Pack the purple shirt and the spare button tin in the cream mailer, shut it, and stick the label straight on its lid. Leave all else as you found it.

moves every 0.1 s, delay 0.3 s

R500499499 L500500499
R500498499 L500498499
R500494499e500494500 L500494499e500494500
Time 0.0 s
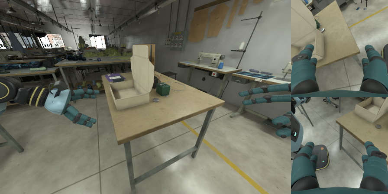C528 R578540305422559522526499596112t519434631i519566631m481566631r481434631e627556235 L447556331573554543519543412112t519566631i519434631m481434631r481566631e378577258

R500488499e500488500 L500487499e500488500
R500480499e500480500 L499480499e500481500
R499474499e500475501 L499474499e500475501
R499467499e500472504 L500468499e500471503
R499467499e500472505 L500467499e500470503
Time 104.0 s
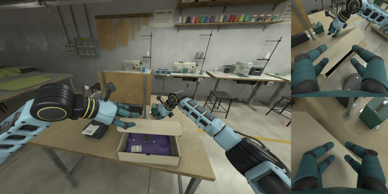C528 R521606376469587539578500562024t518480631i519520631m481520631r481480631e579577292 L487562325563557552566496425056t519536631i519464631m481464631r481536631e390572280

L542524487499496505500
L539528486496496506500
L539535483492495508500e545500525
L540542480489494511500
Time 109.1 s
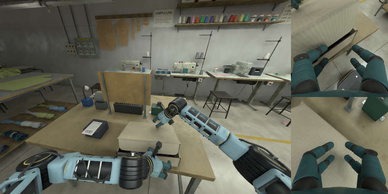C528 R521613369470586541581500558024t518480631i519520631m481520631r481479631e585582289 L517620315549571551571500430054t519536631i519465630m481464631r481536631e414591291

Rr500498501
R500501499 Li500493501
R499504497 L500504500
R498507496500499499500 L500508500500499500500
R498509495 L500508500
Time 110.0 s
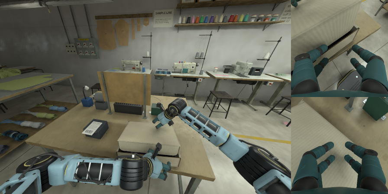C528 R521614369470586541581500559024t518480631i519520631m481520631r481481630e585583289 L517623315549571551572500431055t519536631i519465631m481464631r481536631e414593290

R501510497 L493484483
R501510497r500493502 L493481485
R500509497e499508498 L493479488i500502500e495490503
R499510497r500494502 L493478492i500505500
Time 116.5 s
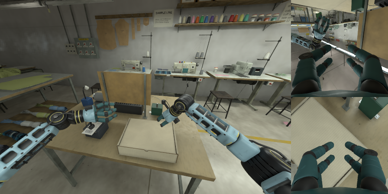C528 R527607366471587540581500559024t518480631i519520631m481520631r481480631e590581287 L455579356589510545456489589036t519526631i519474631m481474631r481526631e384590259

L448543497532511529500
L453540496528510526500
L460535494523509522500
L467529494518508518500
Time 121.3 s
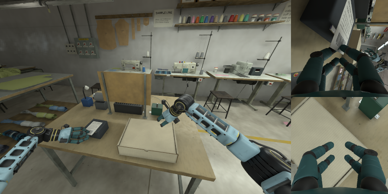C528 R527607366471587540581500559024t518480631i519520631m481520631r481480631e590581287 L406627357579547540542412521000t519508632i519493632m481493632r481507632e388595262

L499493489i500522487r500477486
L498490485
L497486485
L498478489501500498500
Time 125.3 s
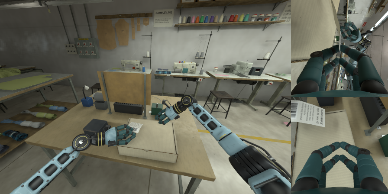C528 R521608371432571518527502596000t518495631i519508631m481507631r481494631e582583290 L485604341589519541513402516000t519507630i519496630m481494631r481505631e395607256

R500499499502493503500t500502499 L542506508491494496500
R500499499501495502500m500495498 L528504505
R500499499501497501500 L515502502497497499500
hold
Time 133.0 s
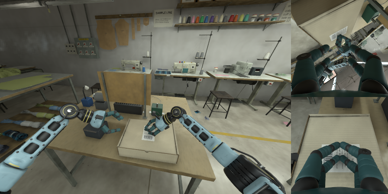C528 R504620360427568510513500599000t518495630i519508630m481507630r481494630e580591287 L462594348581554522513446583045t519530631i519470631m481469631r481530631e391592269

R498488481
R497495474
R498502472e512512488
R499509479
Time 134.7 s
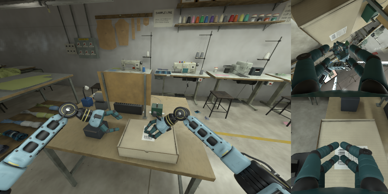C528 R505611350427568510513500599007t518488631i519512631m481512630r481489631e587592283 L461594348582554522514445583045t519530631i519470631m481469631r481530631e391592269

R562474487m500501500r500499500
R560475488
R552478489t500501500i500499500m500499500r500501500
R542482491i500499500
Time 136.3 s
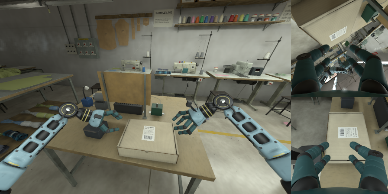C528 R541593343427568510513500599046t518469631i519531631m481531631r481469631e607584272 L461594348581554522514445583045t519530631i519470631m481469631r481530631e390592269

hold
hold
hold
hold
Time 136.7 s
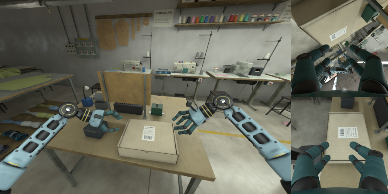C528 R541593343427568510513500599046t518469631i519531631m481531631r481469631e607584272 L461594348581554522514445583045t519530631i519470631m481469631r481530631e390592269

done
